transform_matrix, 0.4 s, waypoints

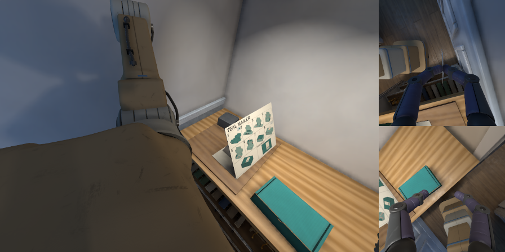R 407 -54 316, 42 -3 -91, -42 -89 -17, 54, tips 0 -36 146, 0 34 146. L -66 604 192, -21 -9 -97, -1 100 -9, 0, tips 0 8 145, 0 -5 145. Base. Head 72 41. Camera 41 84 688, 24 71 -66, 95 -32 0
right matrix: 0.804 -0.418 0.423 0.407 -0.449 -0.893 -0.028 -0.054 0.389 -0.168 -0.906 0.316; gripper: 0.054; thumb: 0.000 -0.036 0.146; index: 0.000 0.034 0.146
left matrix: -0.977 -0.007 -0.213 -0.066 0.013 0.996 -0.093 0.604 0.213 -0.094 -0.973 0.192; gripper: 0.000; thumb: 0.000 0.008 0.145; index: 0.000 -0.005 0.145
base: 0.000 0.000 0.000
head: 1.248 0.719

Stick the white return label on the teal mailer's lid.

right matrix: 0.804 -0.417 0.424 0.407 -0.449 -0.893 -0.027 -0.054 0.390 -0.169 -0.905 0.316; index: 0.000 0.035 0.147
left matrix: -0.977 -0.007 -0.214 -0.066 0.013 0.996 -0.092 0.604 0.214 -0.093 -0.973 0.192; thumb: 0.000 0.005 0.143; index: 0.000 -0.002 0.144
base: 0.011 -0.010 0.223
